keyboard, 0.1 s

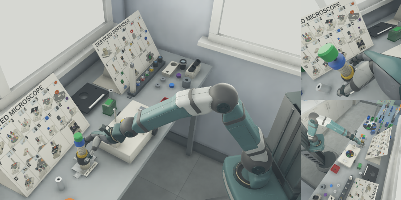R -258 988 753, -64 55 -53, -41 33 85, 84, tips 15 -4 124, 23 94 126, 6 96 125. Base. Camera 1930, 0 68 73, 100 -1 0

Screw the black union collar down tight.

> d8 f4 s12 q1 z2 B 0 0 -0.1
